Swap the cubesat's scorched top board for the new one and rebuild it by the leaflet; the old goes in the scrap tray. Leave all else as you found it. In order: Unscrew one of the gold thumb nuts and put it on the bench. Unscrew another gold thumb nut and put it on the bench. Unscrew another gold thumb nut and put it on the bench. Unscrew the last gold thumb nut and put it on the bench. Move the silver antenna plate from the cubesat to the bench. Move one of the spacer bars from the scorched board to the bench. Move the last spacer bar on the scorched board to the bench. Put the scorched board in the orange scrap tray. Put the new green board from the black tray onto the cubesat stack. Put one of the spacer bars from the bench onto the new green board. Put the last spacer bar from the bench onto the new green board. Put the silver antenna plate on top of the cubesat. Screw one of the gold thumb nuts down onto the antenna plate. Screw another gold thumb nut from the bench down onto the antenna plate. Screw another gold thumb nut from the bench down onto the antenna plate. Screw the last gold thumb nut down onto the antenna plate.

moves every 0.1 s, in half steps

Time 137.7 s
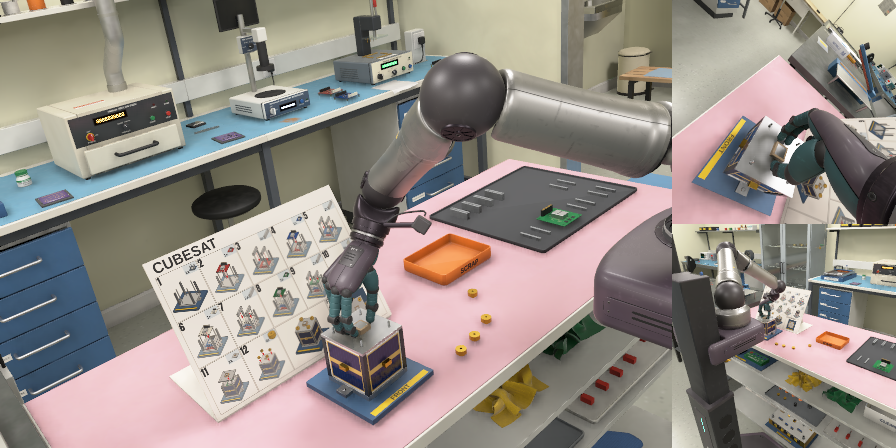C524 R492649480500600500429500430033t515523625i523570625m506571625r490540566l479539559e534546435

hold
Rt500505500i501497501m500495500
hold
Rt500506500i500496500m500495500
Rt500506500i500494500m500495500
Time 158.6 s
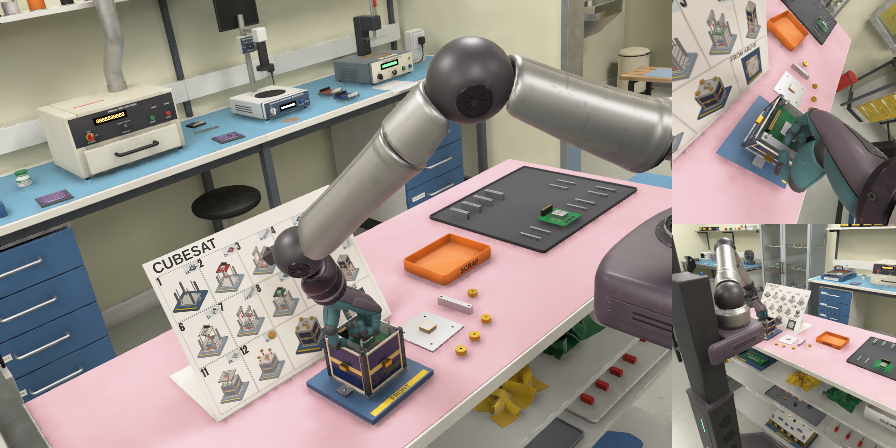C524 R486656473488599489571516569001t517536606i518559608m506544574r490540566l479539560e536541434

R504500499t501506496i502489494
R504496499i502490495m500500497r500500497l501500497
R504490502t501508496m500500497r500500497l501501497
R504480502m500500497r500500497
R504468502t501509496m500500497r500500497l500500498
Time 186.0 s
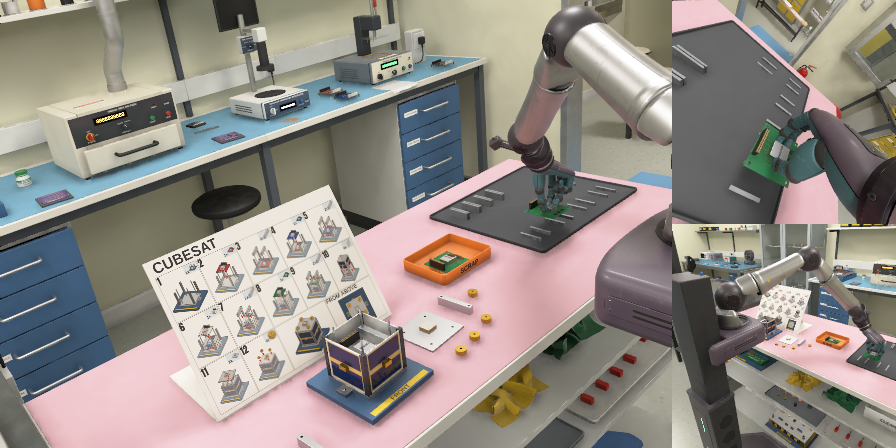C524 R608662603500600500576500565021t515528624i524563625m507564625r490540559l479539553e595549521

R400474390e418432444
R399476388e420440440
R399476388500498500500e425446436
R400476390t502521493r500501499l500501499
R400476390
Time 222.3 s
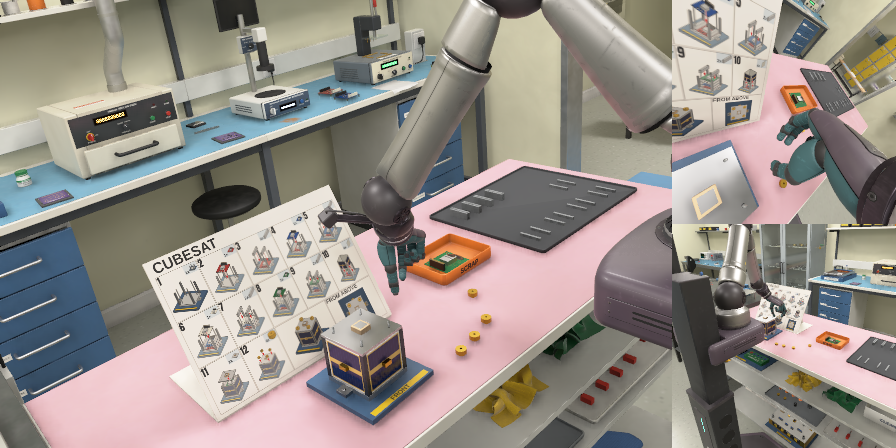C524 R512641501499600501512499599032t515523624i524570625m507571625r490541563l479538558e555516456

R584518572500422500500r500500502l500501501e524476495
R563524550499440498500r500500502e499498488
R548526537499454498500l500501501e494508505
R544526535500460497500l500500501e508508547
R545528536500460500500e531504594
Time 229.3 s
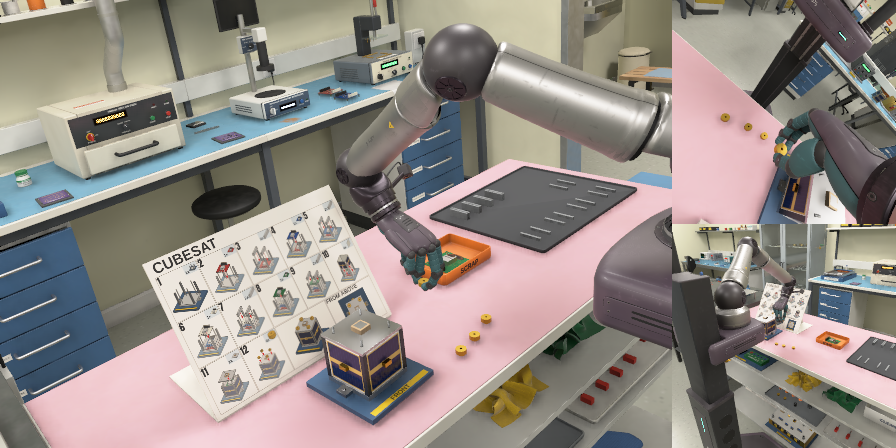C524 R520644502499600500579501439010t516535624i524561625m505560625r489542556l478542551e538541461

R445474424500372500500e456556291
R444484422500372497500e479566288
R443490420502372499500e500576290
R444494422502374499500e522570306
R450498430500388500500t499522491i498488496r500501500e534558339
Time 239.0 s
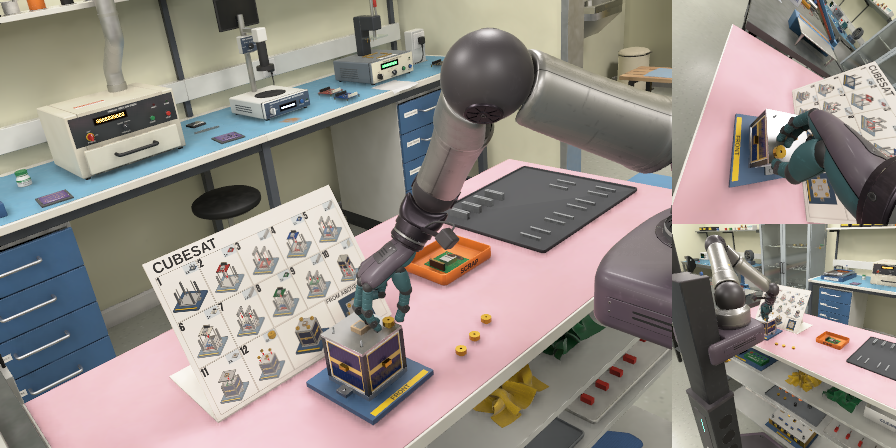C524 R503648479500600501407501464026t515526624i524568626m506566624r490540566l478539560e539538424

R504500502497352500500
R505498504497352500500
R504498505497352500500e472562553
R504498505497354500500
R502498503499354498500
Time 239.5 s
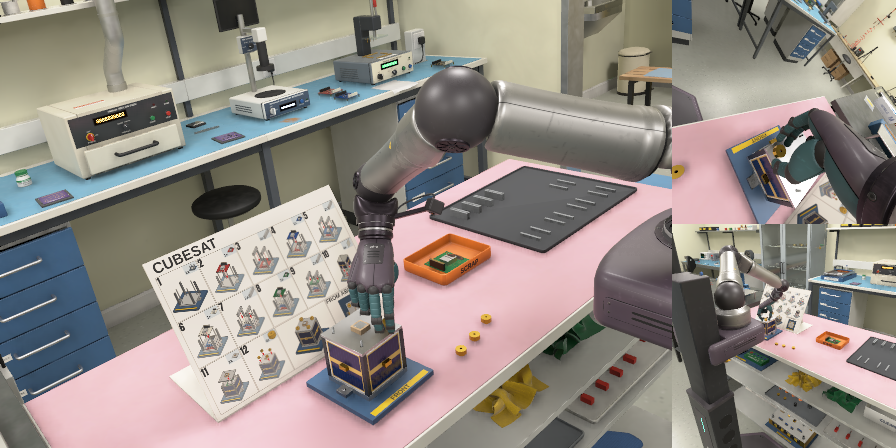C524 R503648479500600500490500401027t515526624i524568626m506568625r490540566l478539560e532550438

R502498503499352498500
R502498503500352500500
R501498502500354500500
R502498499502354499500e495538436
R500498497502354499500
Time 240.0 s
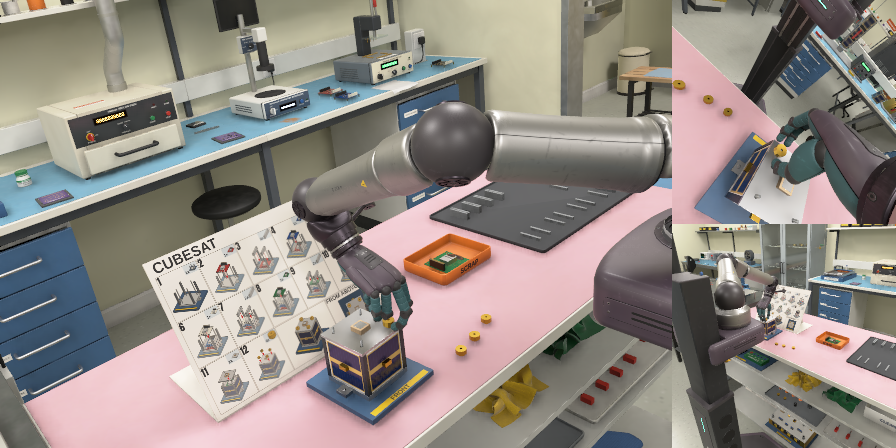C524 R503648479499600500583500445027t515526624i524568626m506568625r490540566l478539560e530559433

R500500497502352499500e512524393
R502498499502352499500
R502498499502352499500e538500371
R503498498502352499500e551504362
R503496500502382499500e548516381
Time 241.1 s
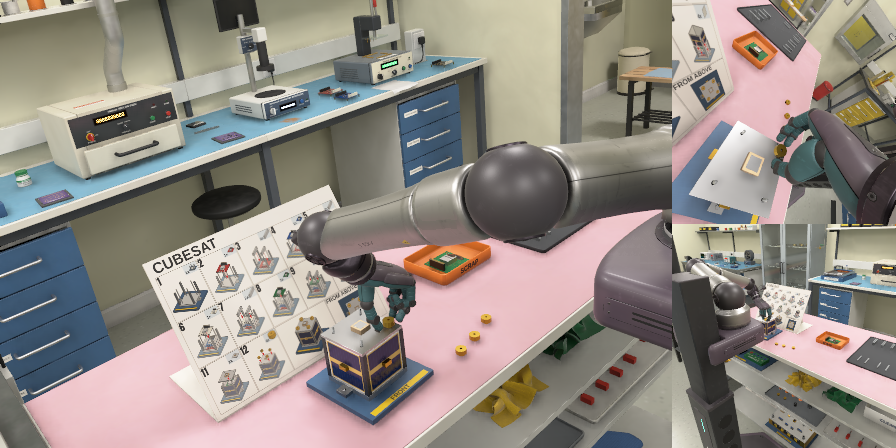C524 R503648479500600500576500565027t515526624i524568626m506568625r490540566l478539560e540562399

hold
R503498500500502500500t500504500i500494500m500496500
Rt500504500i500496500m500496500
R503500500500504500500i500496500m500496500
R503500500501508502500t500503500i500501500m500495500
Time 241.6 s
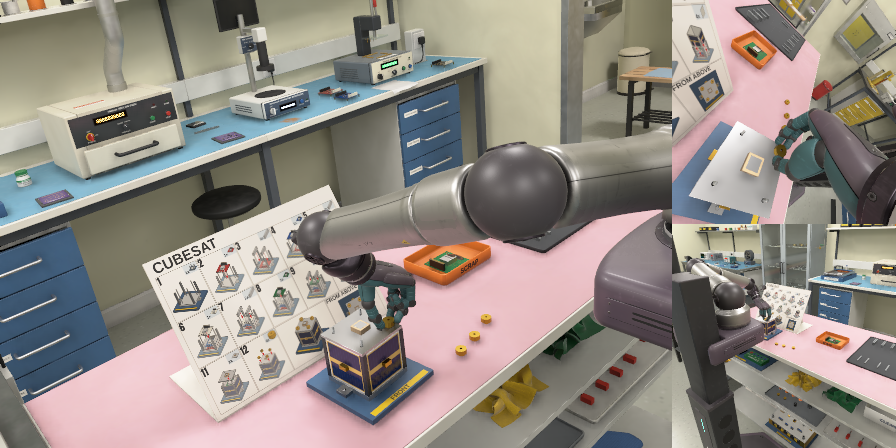C524 R503648479501600500577499564016t515531624i524562626m507562625r490540566l478539560e540563399

R503500500500516503500t500503499i499498499m500499499
R503498500498528501500t501512497i499493498m499495498r500500498l501500498
R503498500500552500500t502516494i498490497m499493496r500500497
R503498500500576500500t502515495l501500497
R503500500500604500500t502515495m500491497r500500497l501500497
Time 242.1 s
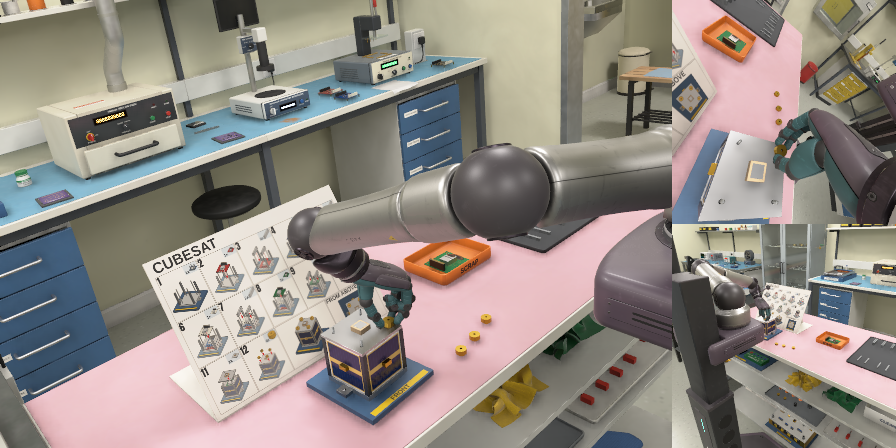C524 R503648479500600501591500540013t515533624i523560625m506562625r490540564l479539558e536564405

R503498500498624501500r500500497
R503498500498636501500l501500498
R503498500498640501500t502517494i499490497m499490496r500500497l500500498
R503498500498642501500t502519493i499489496m499489495l500500498e485472606
R503498500498642501500t502522492i498488496m499488495r500501497l500500498
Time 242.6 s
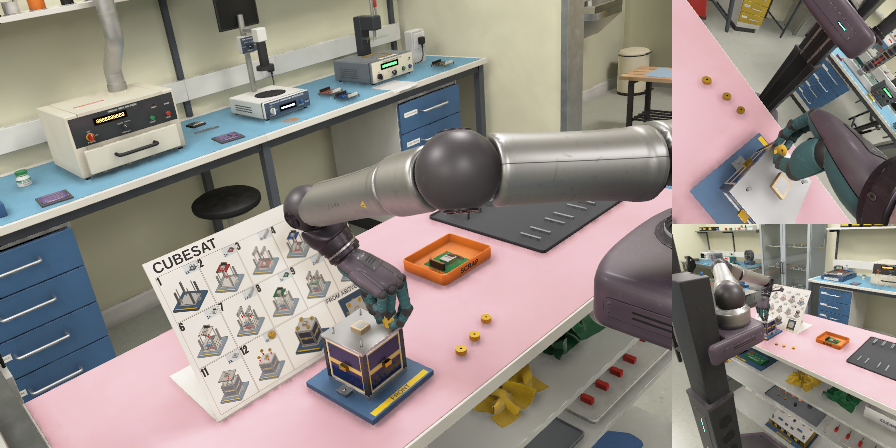C524 R504648480500600501585501447012t515533624i524560625m506561625r490540560l479539554e530564428

R503498500498642501500i498489496l500501498
R503498500498644501500r500501498
R503498500498644501500
R503498500498644501500
R503498498498642501500i497489496r499501499l500501499
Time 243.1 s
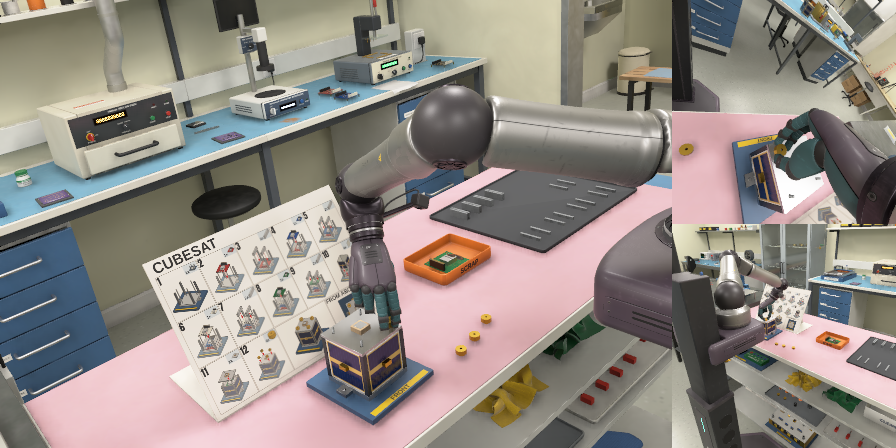C524 R504648480500600500494500400010t514534624i525559625m505560625r490541557l479540552e531554437

R503498498500642500500e520446467
R503498498500642500500
R502498499501642502500t504521492m500491495r500501499l500501499e528450431
R502498499501642502500
R502498499501642502500e541456404
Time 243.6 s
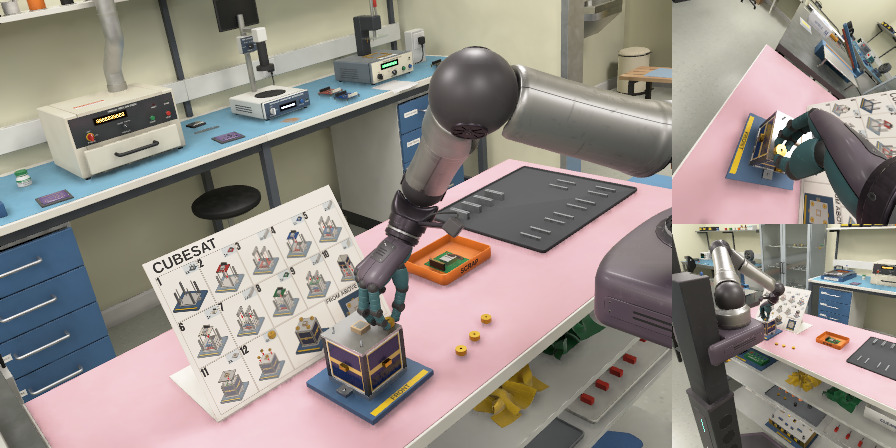C524 R504648479500600499410500457010t515533624i524559625m505559624r490542556l478542551e536542427

R502498499500642500500
R502498499502642499500e554464395
R502498499502638499500
R502498499503634500500
R502498499503632500500
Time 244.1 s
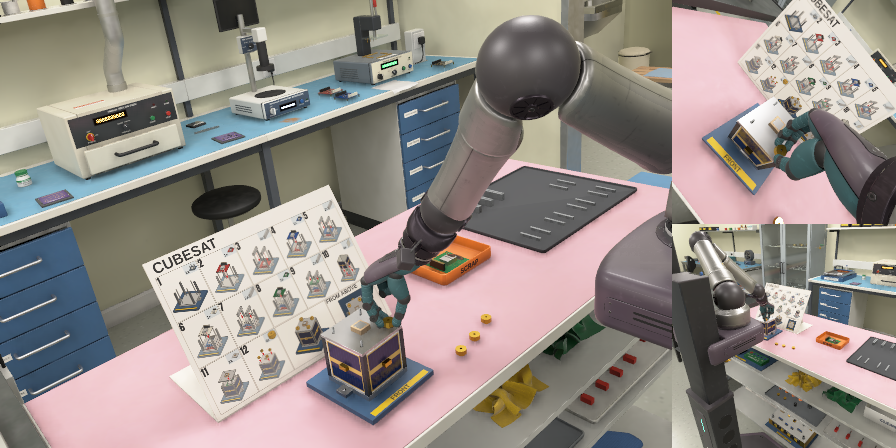C524 R504648479500600498417501556010t514534624i524559625m505559624r490542556l478542551e547533409

R500498500504630499500
R498498501503632498500
R498496501503636498500
R501498502500640497500
R501498502499642498500
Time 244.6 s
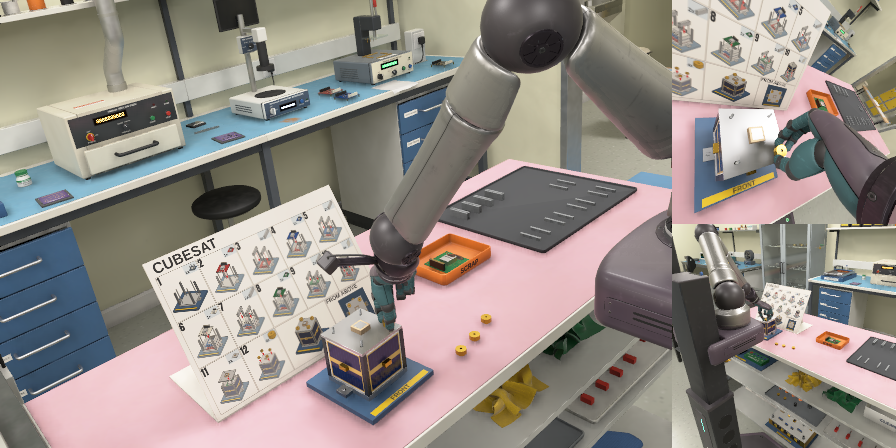C524 R504648479499600500503500600010t514533624i524558625m505559624r490542556l478542551e548526419

R501498502499642498500e449554548
R501498502499642498500
R501498502499642498500
R501498502499642498500
R501498502499612498500
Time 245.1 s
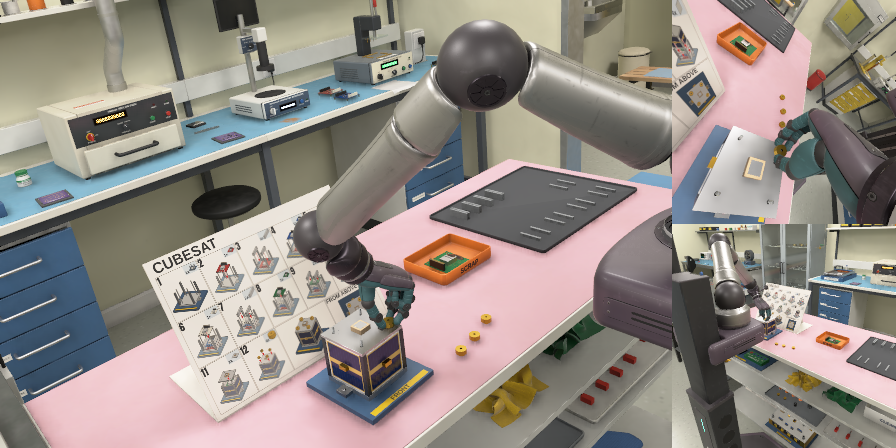C524 R503648479499600501589500546010t514534624i524559625m505559624r490542556l478542551e538538431

R501498502499566498500i497489496m501492497r500501500
hold
Rt505522491
hold
hold
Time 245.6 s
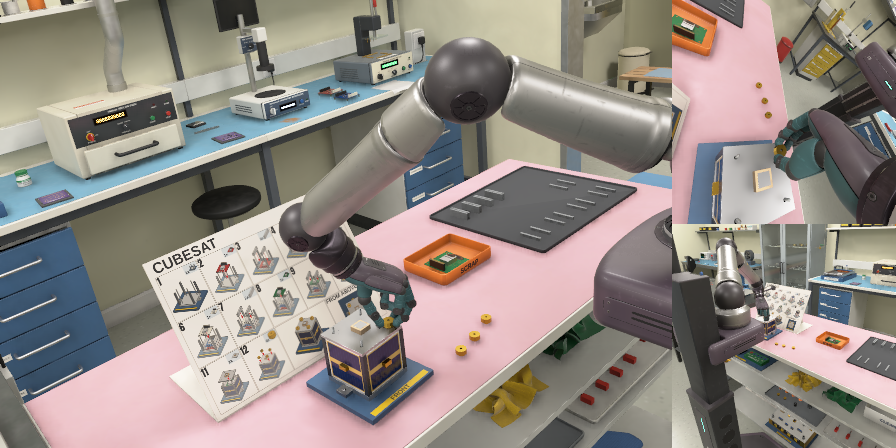C524 R503648479500600500598500518011t515534624i524559625m506560625r490543556l478542551e536541436

R503498500t503515495i498492497m500493497
R503498500500496500500t501504499i499497499m500498499
R503498500500490500500t500499500i500501500m500501500
R503498500500484500500t500497500i500503500m500503500
R503498500498470501500t500495500i500506500m500505500
R503498500498452501500t500493500i500508500m500507500r500500503l500499501
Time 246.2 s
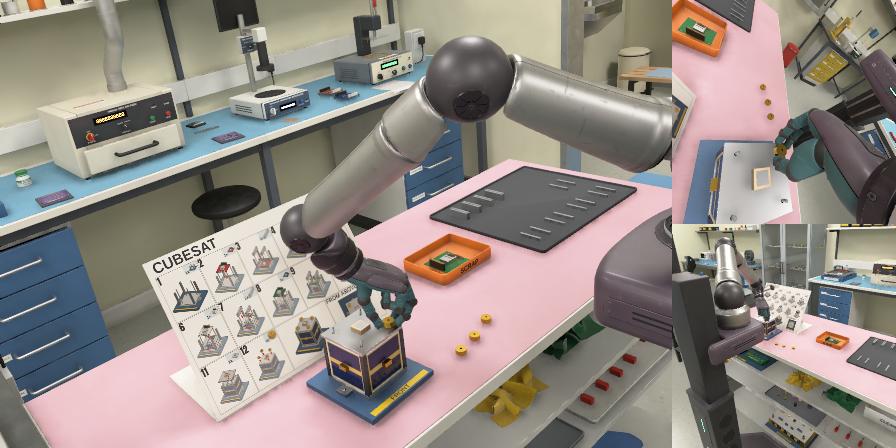C524 R503648479500600500596500527018t514530624i524563625m506564625r490543556l478542551e536541435

R503498498501416502500t501495500i500506500r500499504l501498505
R503498498501386502500i500503500m500502500r500498507l500498504
R503498498501364502500r500499504l501498506e547438440
R504498499500354500500i500499500r500500503
R504498499502352499500r500500502l501500504
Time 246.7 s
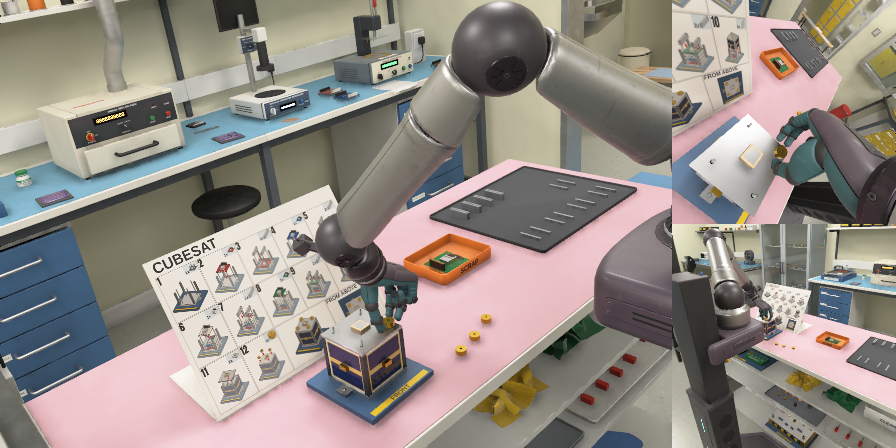C524 R503648480500600500547501588028t515525624i524568625m506568625r490542562l479539557e544530424

R503498498503352500500l500500502
R505498496501356502500r500500502
R506498495500360500500r500499501l500500501
R508500494499364498500r500499501e500532437
R506498495500366500500r500499501e482546459
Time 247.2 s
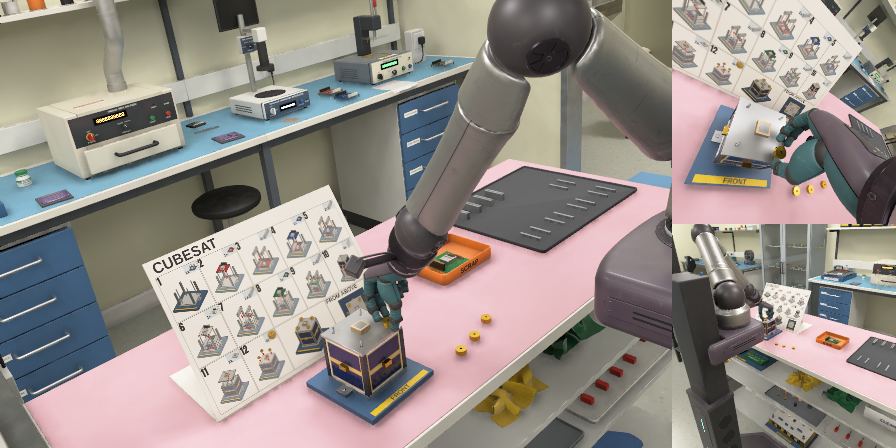C524 R503648480501600500446500584027t515525624i524567625m506568625r490541565l479539559e550526414

R506498498498364501500e464550499
R504496502500360503500
R505498504500356503500e446542578
R502498503500354503500
R505498504498352501500e453544600
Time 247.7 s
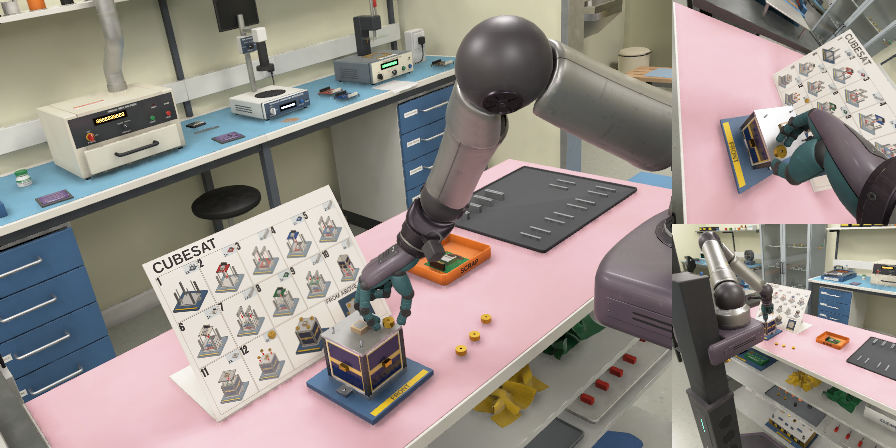C524 R503648479501600501400501496027t515525624i524567625m506568625r490540566l479539560e541535421

R505498504497352500500
R506498501497352500500e463558580
R504498502497352500500m500502501
R505498504497352500500
R504500505499352498500
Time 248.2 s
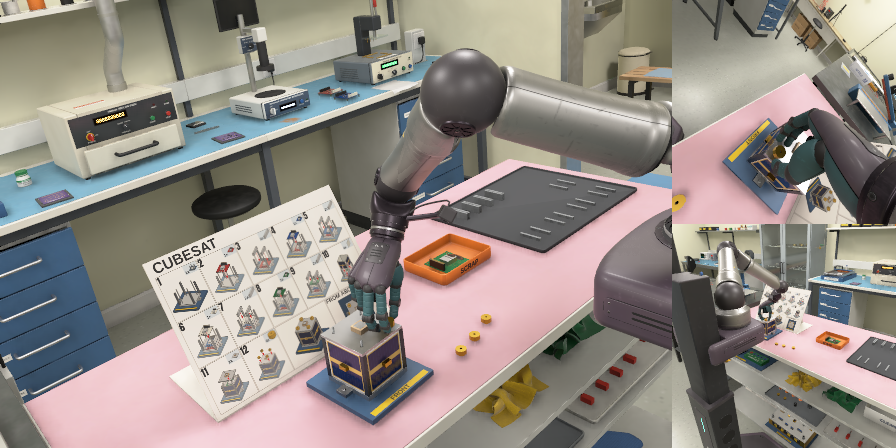C524 R504648479500600501458501409027t515525624i524567625m506568625r490540566l479539560e534546437

R502500503499352498500e478562517
R501500502499354498500
R501498502499354498500
R500498500499354498500
R500498500500354500500
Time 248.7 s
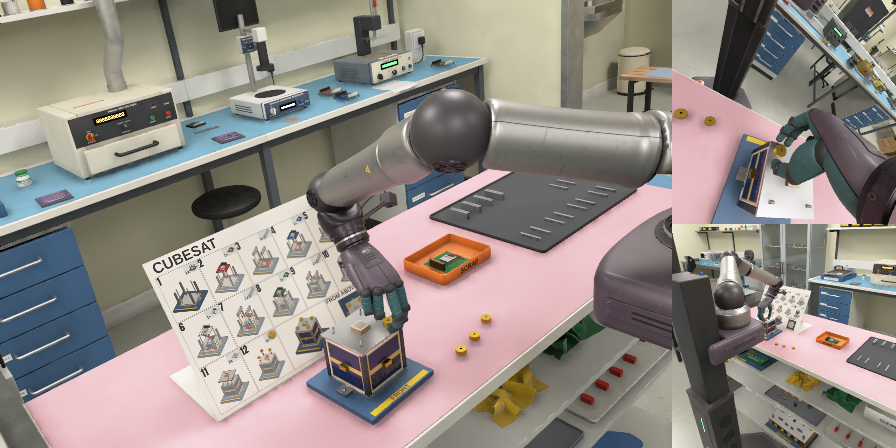C524 R504648480500600500561500421027t515525624i524567625m506568626r490540566l479539560e530557436

R500500497500352500500e504528412
R502500499502352499500
R502498499502352499500e525512376
R502498499502352499500e538508364
R503498498502354499500t500500501e550508357
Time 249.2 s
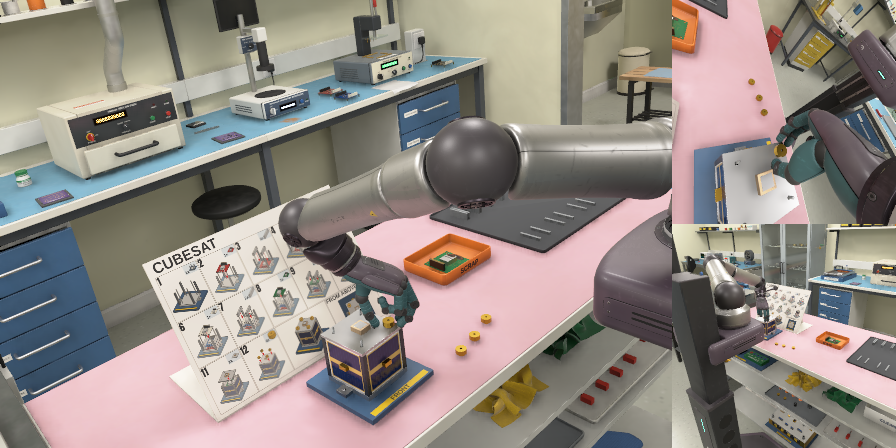C524 R503648479500600499598501518027t515526624i524567625m506568626r490540566l479539560e533560414

R503498498503382500500e547512382
R502496499503430500500
R501496502
hold
hold
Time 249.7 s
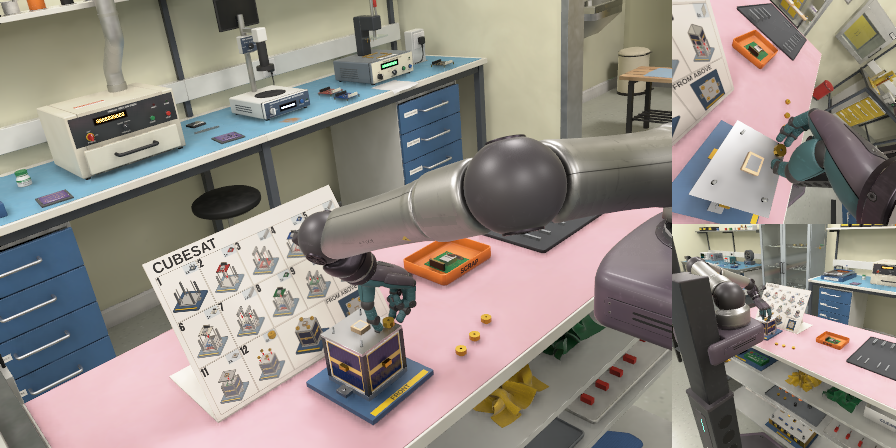C524 R503648479500600500576500565027t515526625i524567625m506568626r490540566l479539560e540561400

hold
Rt500506500i500495500m500495500
hold
R503500500500502500500t500506500i500495500m500494500
Rt500506500i500495500m500494500
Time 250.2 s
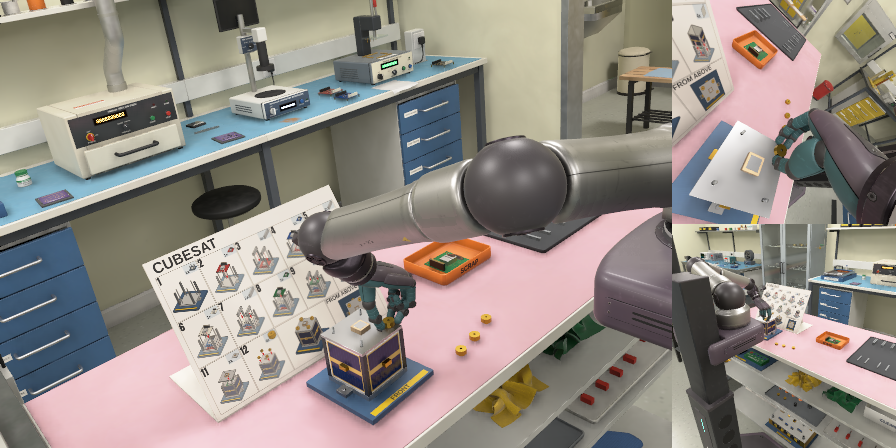C524 R503648479500600500576500565016t515531625i524563626m506563626r490540566l479539560e540561399

R503498500500504500500t500505500i500495500m500494500
R503498500500508500500t500504499i499498500m500498499
R503498500500516500500t501513495i498495497m500494496r500500498l500500498
R502500499500528500500t502522491i498491496m500490494r500500497l501500497
R503498500500550500500t503525490i498489496m499489495
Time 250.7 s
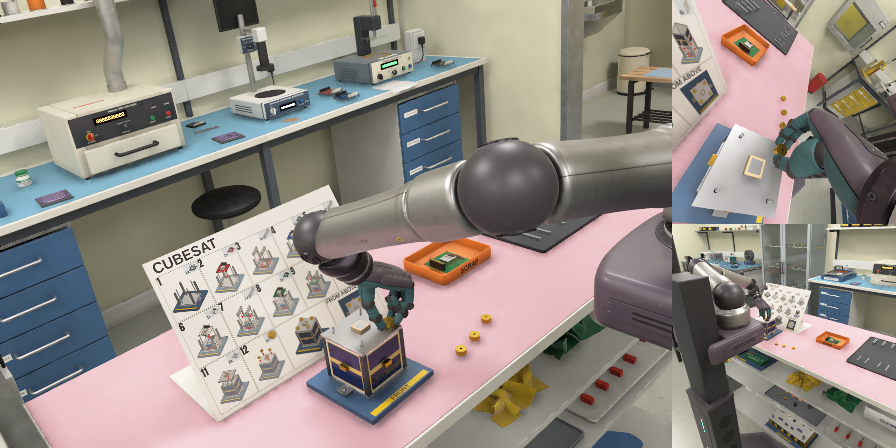C524 R503648479500600500583500555012t515534624i524561625m506561625r490540563l479539558e538562402

R503498500500576500500i498488496m499489495r500500497l501501497
R504498502498606501500t503522491r500500497
R504498502498628501500m500489495l500500498
R504498502498640501500r500500497l500500498
R504496502500644500500
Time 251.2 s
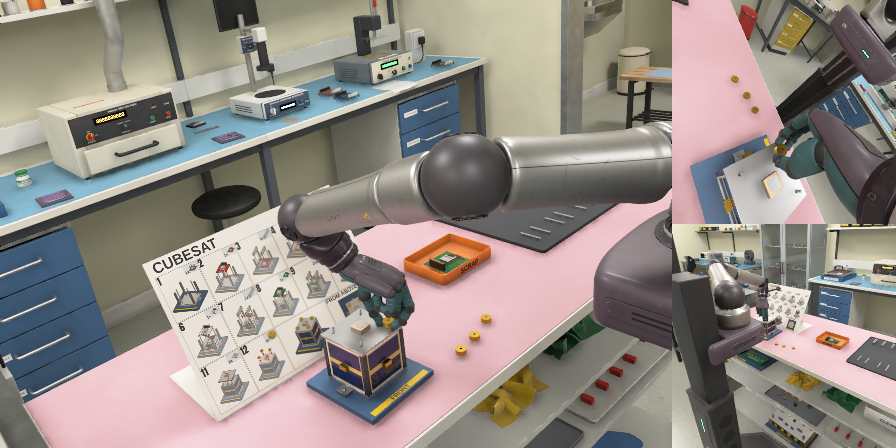C524 R503648480500600501597500475011t516535624i524561625m506561625r490540559l479540554e531565420

R506496501498646501500t501522491r500501497l500501498e487474602
R504496499498648501500e497456590
R504498499498648501500
R504496499498648501500r499501499l500501498
R503496498498648501500
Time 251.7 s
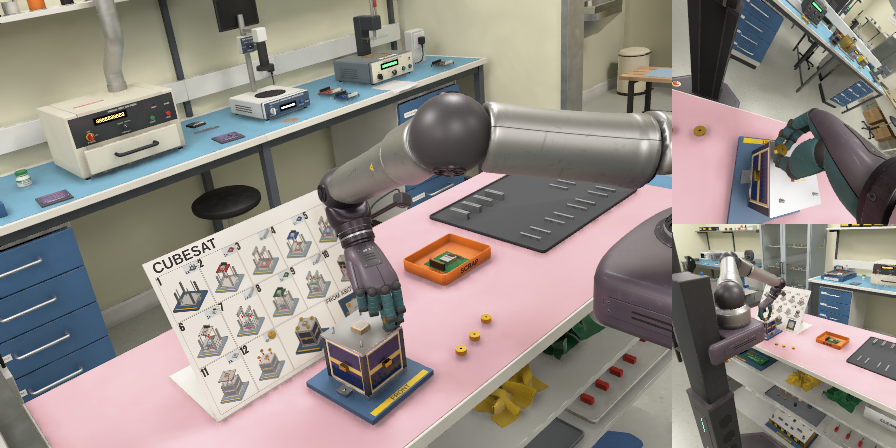C524 R504648480501600501522501402011t515535624i524561625m506561625r490542557l478541552e530557437

R503496498498648501500
R503498498498648501500r500501499
R502498499500646503500e522444463
R502496499501646502500
R502496499501646502500e532448426
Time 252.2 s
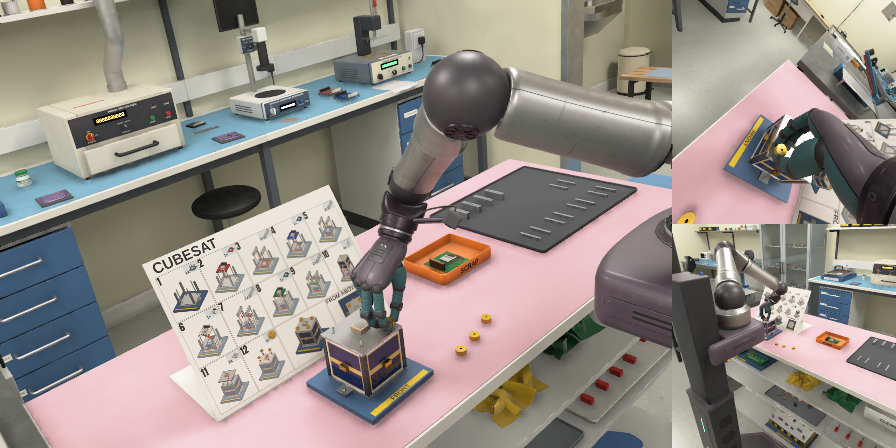C524 R504648479500600500423500436011t516534624i524560625m506560625r490542556l478542551e534545433

R502496499500646500500
R502496499500646500500e544456399
R502496499502648499500
R502496499503646500500m500491496
R502496499503642500500e556456425
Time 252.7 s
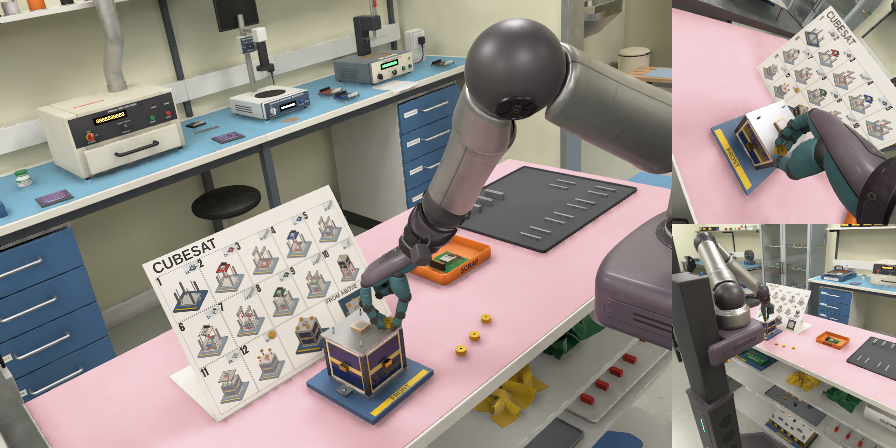C524 R504648479500600499408501538011t515533624i524560625m506559624r490543556l478542551e544535414

R502498499503638500500
R500498500503636500500
R500496500504634499500
R500496500503636498500
R500496500500640497500
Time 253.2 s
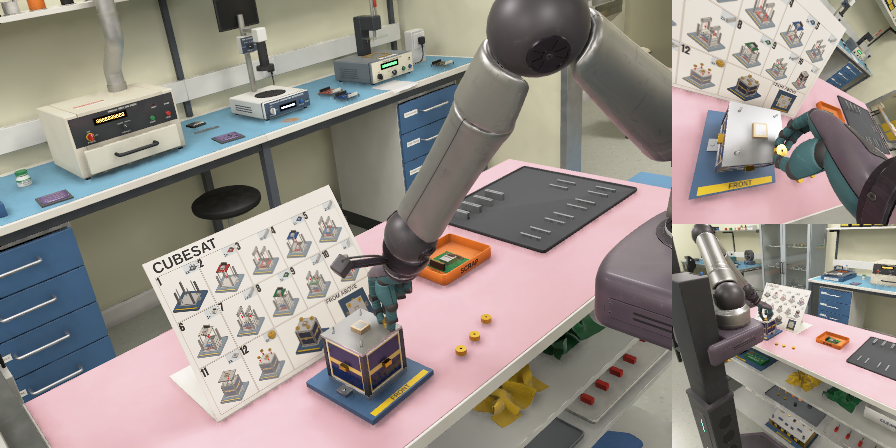C524 R504648479499600500484500599011t515533624i523559625m506559625r490543556l478542551e550526416

R501496502499644498500
R501496502499646498500e449550548
R501498502499646498500
R501498502499646498500
R501496502499646498500
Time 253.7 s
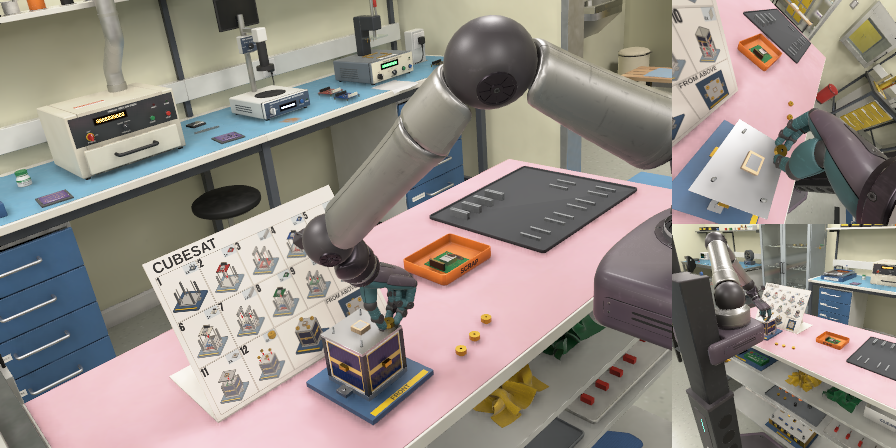C524 R503649479499600501580500560011t514534624i524559625m506560625r490543556l478542551e540535426

R501496502497646500500
R503496500496616498500
R502496499497568500500
R502496499
R503496498500506500500
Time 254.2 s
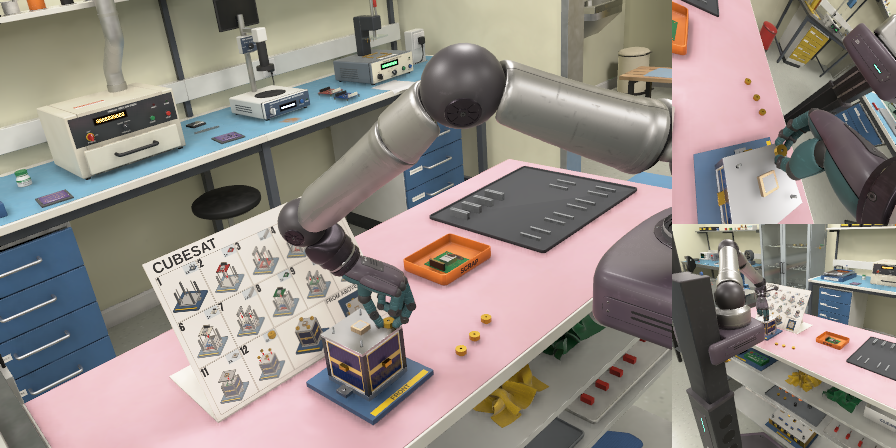C524 R503648480500600500600500501011t513534624i524560625m506561625r490543556l478542551e535543438

hold
Rt506523491
Rt504517495i499493498m500492497
Rt501505499i500498499m500498499
Rt499499500i500501500m500501500
Rt499497500i499503500m500504500
